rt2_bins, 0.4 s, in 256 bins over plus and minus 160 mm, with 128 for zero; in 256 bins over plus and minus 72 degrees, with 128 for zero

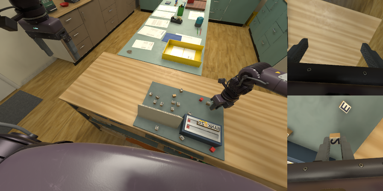R 496 -344 85, 0 0 -100, 37 -93 0, 21. L 432 397 396, 0 0 -100, 0 100 0, 110. Base. Camera 125 13 661, 55 10 -83, 19 -98 0

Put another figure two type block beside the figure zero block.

0 96 163 147 128 128 49 228 128 128 128 128 128 128 0 128 128 128
